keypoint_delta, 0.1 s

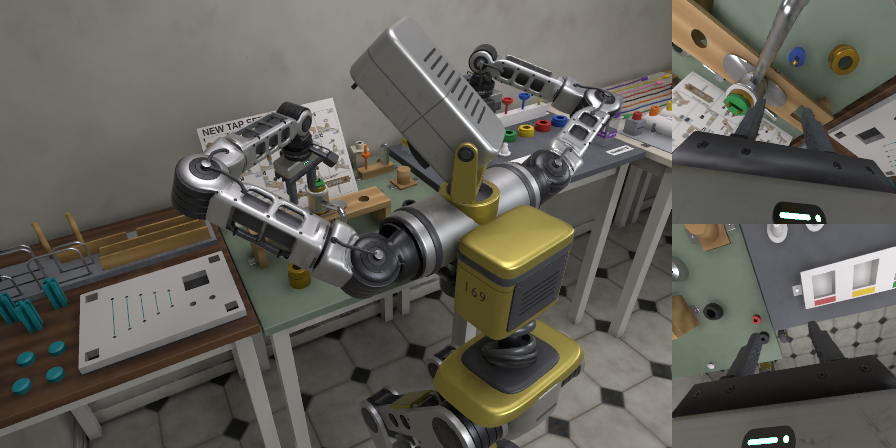R 338 555 1192, 0 100 1, 92 0 40, 65. L -124 559 964, -4 97 24, -67 15 -73, 51. Base. Camera 1535, -5 56 83, 100 8 0

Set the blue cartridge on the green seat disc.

R500500500500500500500500500 L497528470495495534522494502 B500500500
